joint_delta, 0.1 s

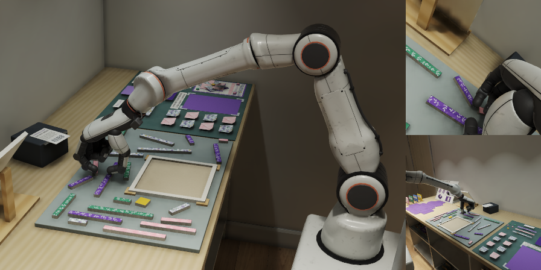R joints -4 20 97 0 32 -20, 727 76 35, -1 -1 -100, 99 17 -1, 11, tips 25 44 154, 25 90 156, 8 62 105, -14 57 94, -31 55 85. Torso joints 334. Base. Camera 101 1226 782, 26 -86 -43, -95 -32 6

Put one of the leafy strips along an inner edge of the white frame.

R500497493494511501499t500500500i500500500m500500500l501500500 T486 B500500500
